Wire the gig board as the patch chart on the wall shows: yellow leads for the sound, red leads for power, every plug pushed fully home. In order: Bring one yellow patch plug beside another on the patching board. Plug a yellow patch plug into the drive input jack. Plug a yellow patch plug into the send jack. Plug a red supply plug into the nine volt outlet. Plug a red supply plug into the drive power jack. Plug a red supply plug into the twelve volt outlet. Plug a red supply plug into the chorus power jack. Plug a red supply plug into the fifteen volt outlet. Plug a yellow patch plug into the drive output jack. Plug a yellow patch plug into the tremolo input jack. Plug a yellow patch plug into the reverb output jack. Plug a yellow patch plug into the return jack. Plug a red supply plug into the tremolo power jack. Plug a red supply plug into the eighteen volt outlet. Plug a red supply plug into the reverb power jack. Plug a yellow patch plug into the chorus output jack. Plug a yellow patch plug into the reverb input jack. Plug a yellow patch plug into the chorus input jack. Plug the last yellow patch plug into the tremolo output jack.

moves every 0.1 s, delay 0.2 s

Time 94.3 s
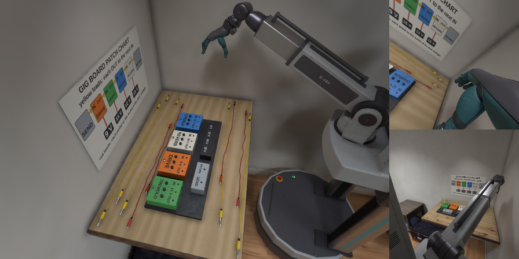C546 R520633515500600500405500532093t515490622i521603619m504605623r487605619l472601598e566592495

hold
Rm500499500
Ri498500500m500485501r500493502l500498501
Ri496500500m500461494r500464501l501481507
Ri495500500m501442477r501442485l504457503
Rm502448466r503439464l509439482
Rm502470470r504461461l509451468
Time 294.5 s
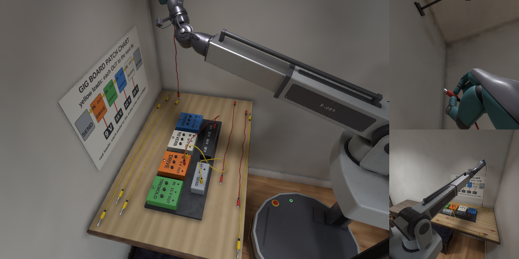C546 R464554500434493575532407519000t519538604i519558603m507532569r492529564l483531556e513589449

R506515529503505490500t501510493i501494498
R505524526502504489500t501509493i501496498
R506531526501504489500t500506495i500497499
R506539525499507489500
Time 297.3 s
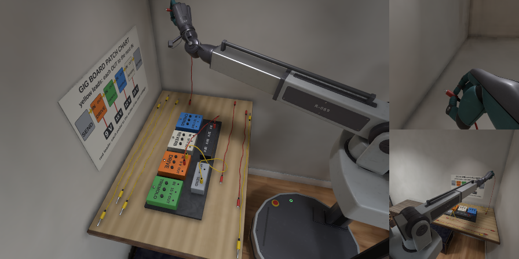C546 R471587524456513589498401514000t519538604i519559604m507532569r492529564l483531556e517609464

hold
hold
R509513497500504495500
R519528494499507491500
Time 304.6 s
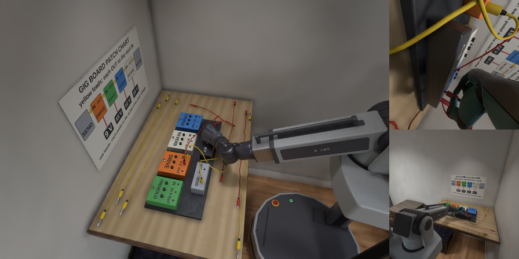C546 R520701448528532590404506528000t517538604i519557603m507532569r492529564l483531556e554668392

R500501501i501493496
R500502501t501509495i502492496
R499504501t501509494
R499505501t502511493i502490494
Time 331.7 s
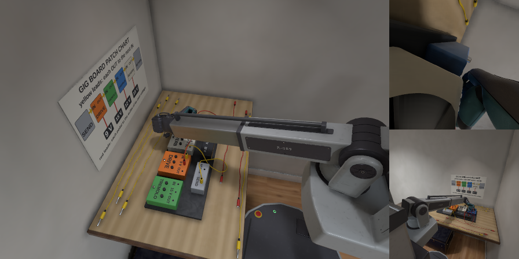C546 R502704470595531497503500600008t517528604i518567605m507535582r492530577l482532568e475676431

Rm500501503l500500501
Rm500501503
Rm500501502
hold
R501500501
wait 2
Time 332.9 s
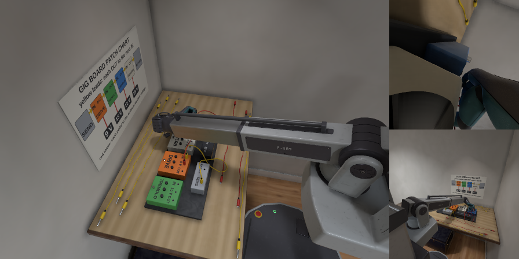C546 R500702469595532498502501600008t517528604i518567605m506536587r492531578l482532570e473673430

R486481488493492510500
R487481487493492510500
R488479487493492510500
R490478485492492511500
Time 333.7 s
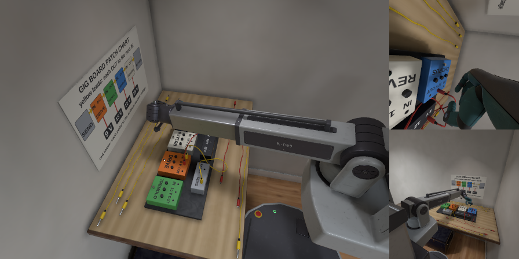C546 R489687458581558510476517596008t517528604i518567605m506536587r492531578l482532570e479644417

R495477483494491512500
R495476482494491512500
R495473479495490511500
R495472477496491511500
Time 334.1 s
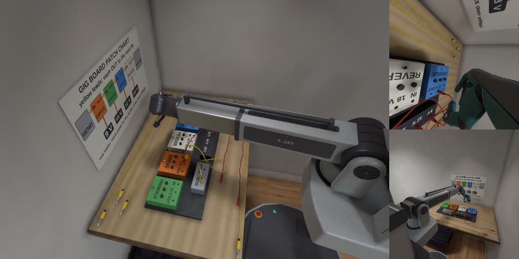C546 R486678451569572514461521590008t517528604i518567605m506536587r492531578l482532570e488629410

R497482485498494507500
R499494495499498503500
hold
hold
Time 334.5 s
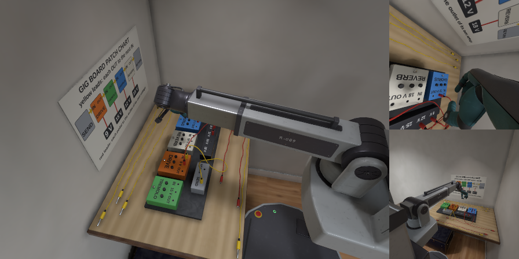C546 R484669444557580517448519584008t517528604i518567605m506536587r492531578l482532570e495621404

R500500501
hold
B498498500
B492493500
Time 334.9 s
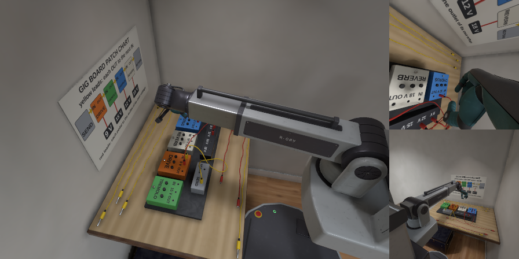C546 R484669444557580517449519584008t517528604i518567605m506536587r492531578l482532570e495621404

B484485500
B476478499
B469471499
B463466499
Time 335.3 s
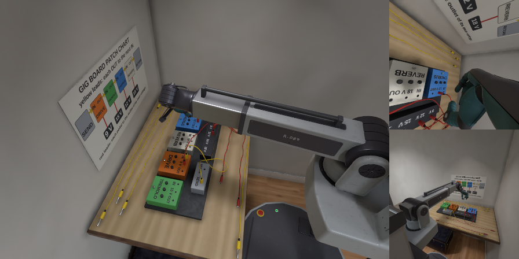C546 R491669447557580517449519584008t517528604i518567605m506536587r492531578l482532570e502621408

B458462500
B456459500
B455458499
B456459499
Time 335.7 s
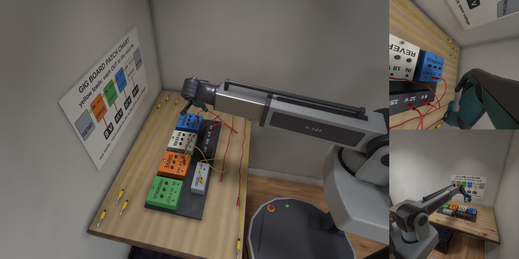C546 R512669457557580517449519584008t517528604i518567605m506536587r492531578l482532570e523621417

B459463499
B464467499
B470472500
B478479500
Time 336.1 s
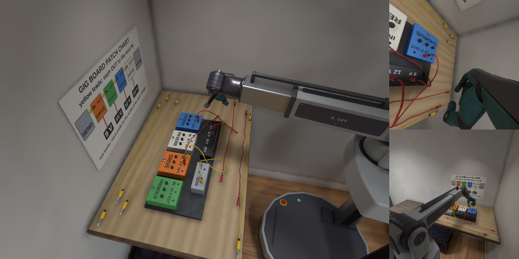C546 R535669467557580516449519584008t517528604i518567605m506536587r492531578l482532570e545621427

B486487500
hold
hold
hold
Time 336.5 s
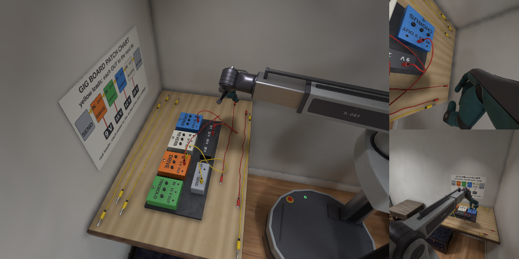C546 R543669471557581516449519584008t517528604i518567605m506536587r492531578l482532570e553621431

hold
hold
hold
hold
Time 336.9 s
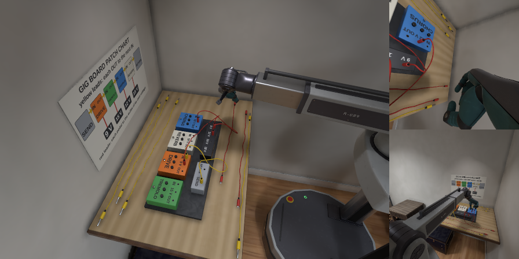C546 R542669470557580517449519584008t517528604i518567605m506536587r492531578l482532570e553621431

R496507486497495501500
R492514472495491503500
R493515470494490504500
R495513477493491505500
R496511480493491506500
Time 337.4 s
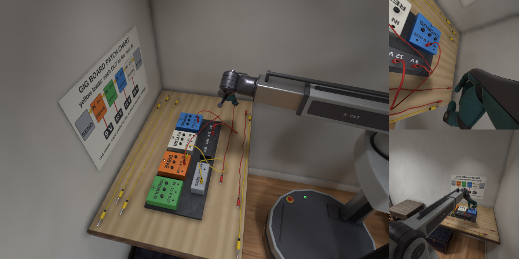C546 R540673463554582518442521579008t517528604i518567605m506536587r492531578l482532570e556623425

R497511481493491506500
R497511480493492506500
R497512479493492506500
R496512479493492507500
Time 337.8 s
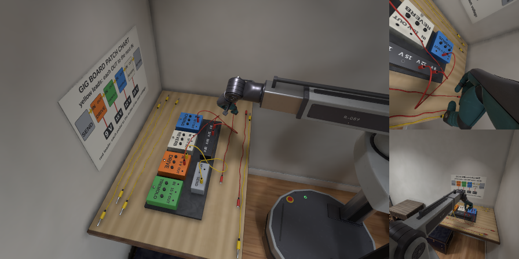C546 R538678453545588516430523568008t517528604i518567605m506536587r492531578l482532570e561625421

R496512479493492507500
R496512479493492506500
R496513478493493506500
R496513478493493507500
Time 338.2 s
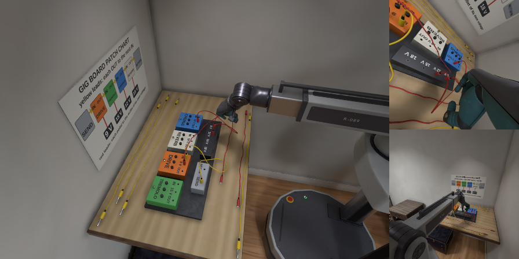C546 R537683444535593512421522557008t517528604i518567605m506536587r492531578l482532570e567627417

R496513479493493507500
R497513479493494507500
R496513479493494507500
R496513479493494506500
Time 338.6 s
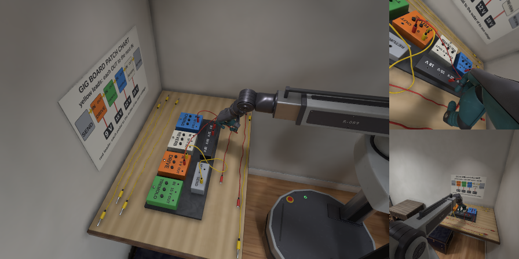C546 R535688434525597506414520546008t517528604i518567605m506536587r492531578l482532570e572632414

R496514478493494506500
R495519470491493509500
R493525461489493511500
R492527458488493512500
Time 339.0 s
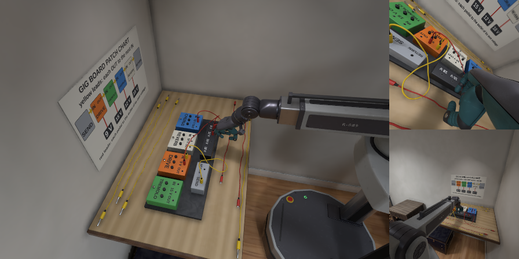C546 R533694424516599498408515537008t517528604i518567605m506536587r492531578l482532570e576638410

R492528458488494511500
R493529459489496510500
R493528462490497510500
R494524470492498508500
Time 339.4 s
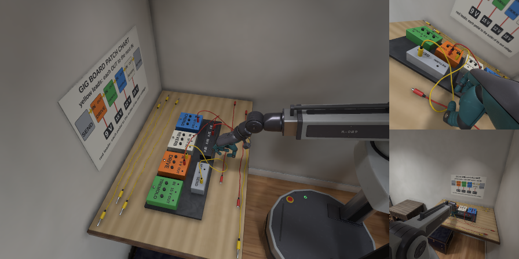C546 R529706405501599483404506526008t517528604i518567605m506536587r492531578l482532570e580650404

R495520478494499505500
R497516485497499502500
R498513491499498500500
R498507496499499499500
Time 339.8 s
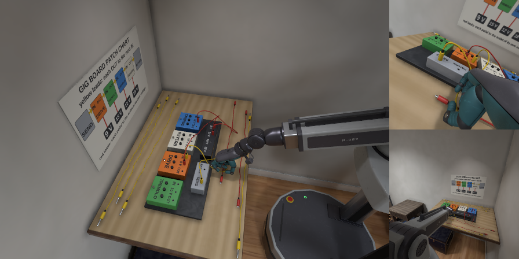C546 R527715393493596474403499523008t517528604i518567605m506536587r492531578l482532570e581659399

hold
R500500501
hold
hold
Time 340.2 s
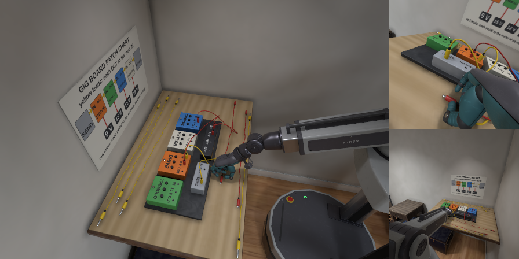C546 R527718391494596473403500522008t517528604i518567605m506536587r492531578l482532570e580661398

hold
hold
R499500502
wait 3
R500502501
R500505501
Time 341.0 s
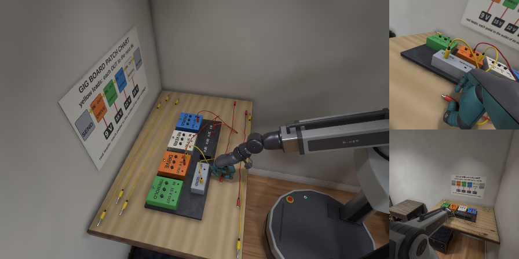C546 R527718391494596473403500522008t517528604i518567605m506536587r492531578l482532570e580661398

R500507500
R500507500
R500507501
R500507501
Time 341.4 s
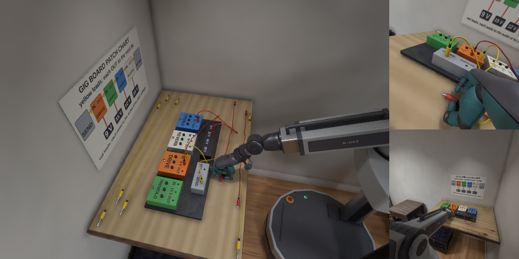C546 R527720391494596473403500522008t517528604i518567605m506536587r492531578l482532570e580663398

R500506501
R500505501
R499504501
R500504501i500500501
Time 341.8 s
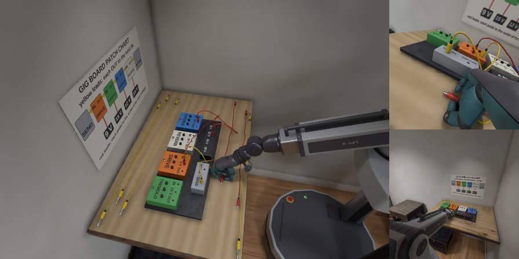C546 R527722391494596473403500522008t517528604i518567604m506536587r492531578l482532570e580665398

Rt500503501i500498501
Rt500504499i500496499m500500499r500500498
Rt500509497i501492497m500498496r500499496l501500497
Rt501513495i502488495l502499496
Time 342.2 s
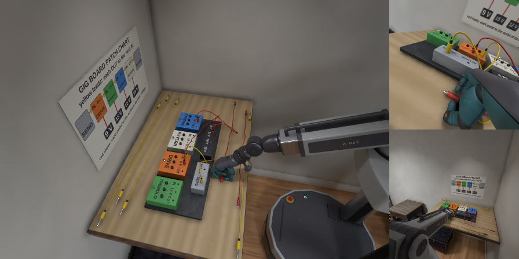C546 R527722391493596473403500522007t518529604i518566604m506536587r492531578l482532570e580665398

Rm500498496r500499496
Rt499495503i499505503m500502503r500501502l500501502
R498502501i498508504m500502504l500500502
R499500501t499493503i499508504
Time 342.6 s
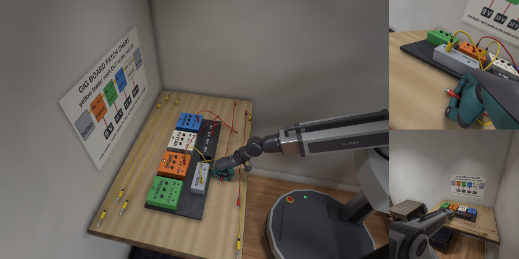C546 R527723391494596473403500522000t518536601i519559602m507535583r492530575l483531566e580665398

Rt499493503i499508504m499502503l500501502
R500502501t499494503i499507504m499501503l500501502
Rt499495503
Ri498506503m500500501l500500502
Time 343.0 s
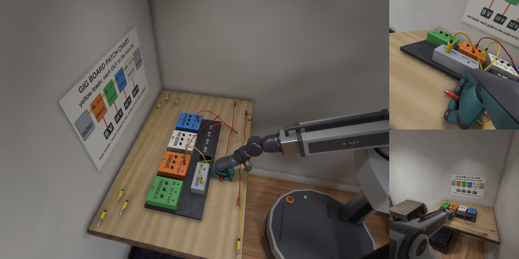C546 R527723391494596473403500522005t518531603i519564604m506537588r492532578l482532569e580665398

hold
Rm500500499
R500502501t499497502
R500501501m500500498
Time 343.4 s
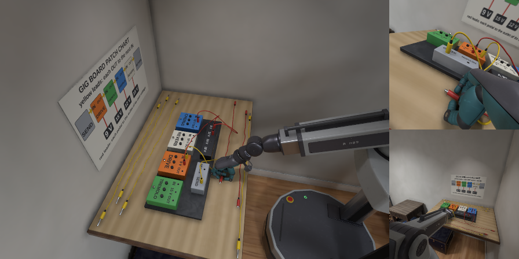C546 R527722391494596473403500522006t517530604i518564605m506537589r492532578l482532571e580665398

Rm500499499
Rt500498500
R499501501i499504502
hold
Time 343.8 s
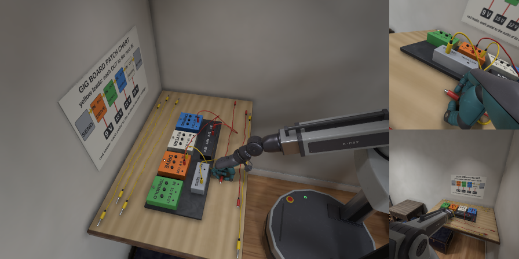C546 R527722391494596473403500522007t517529605i518566605m506537587r492532578l482532571e580664398

Rt500501500
Rt500503500i499503502
hold
Ri499502501
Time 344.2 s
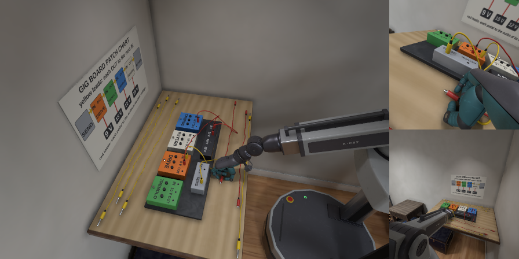C546 R527722391494596473403500522007t517529605i518566606m506536587r492532578l482532571e580664398

hold
hold
hold
Ri499502501
Ri499501501
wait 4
Ri500501500
hold
hold
Ri499500500
Rt500497499i499503500
Rt500496499
hold
